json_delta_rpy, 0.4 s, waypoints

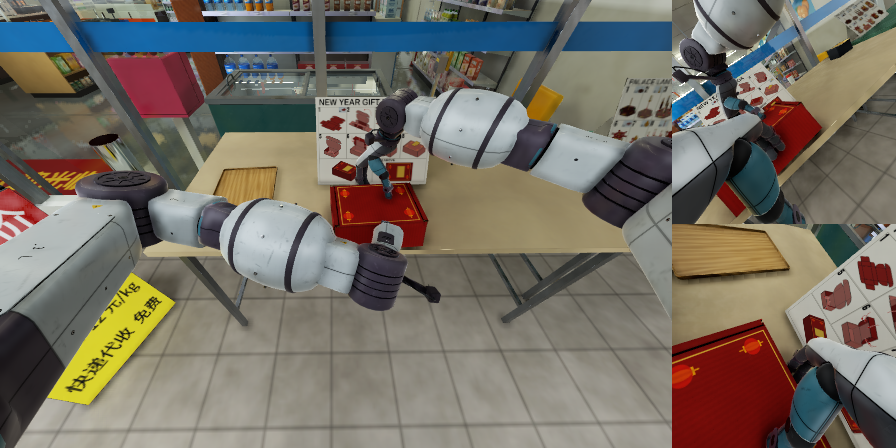R 793 -127 876, -33 -25 -91, 74 52 -42, 86, tips 18 3 152, 30 111 154, 6 109 154. L 561 -126 844, 25 -6 -97, -93 26 -26, 96, tips 21 3 153, 30 -118 155, 7 -109 155. Base. Head 0 48. Camera 224 1 1345, 67 0 -74, 0 -100 0

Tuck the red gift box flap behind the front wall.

{"right": {"position": {"x": -1.8, "y": -2.0, "z": -12.4}, "rotation": {"roll": 0.9, "pitch": -0.6, "yaw": 0.1}, "grip": 0.61, "thumb": {"thumb_x": 3.7, "thumb_y": 2.2, "thumb_z": 0.9}, "index": {"index_x": 0.7, "index_y": -1.9, "index_z": 0.2}, "middle": {"middle_x": 0.0, "middle_y": 0.2, "middle_z": 0.0}}, "left": {"position": {"x": 11.5, "y": 2.1, "z": -5.1}, "rotation": {"roll": 0.2, "pitch": 1.5, "yaw": 0.4}, "grip": 0.90, "thumb": {"thumb_x": 0.0, "thumb_y": -0.5, "thumb_z": 0.1}, "index": {"index_x": -0.1, "index_y": 0.4, "index_z": 0.6}, "middle": {"middle_x": -3.1, "middle_y": -23.4, "middle_z": -1.9}}, "base": {"forward": 0.2, "left": 0.0, "turn_left": 0.0}}
